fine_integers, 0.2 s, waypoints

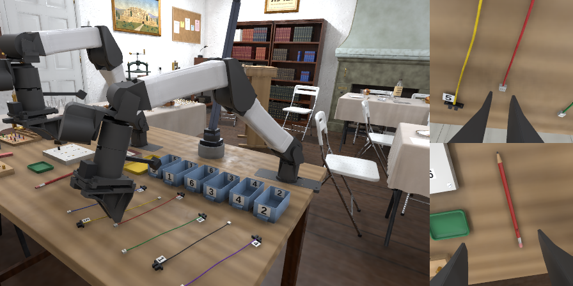R 398 -296 917, -1 4 -100, 6 100 4, 75. L 496 27 826, 32 -8 -95, 25 97 0, 20. Camera 839 416 1153, -86 -41 -31, -44 89 4
39772,-29591,91715,-980,-31239,-683,7500,49610,2653,82645,3558,27900,-560,1999

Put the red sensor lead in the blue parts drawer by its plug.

39772,-29587,91715,-978,-31238,-683,7500,49611,2653,81776,3563,27922,-545,1999
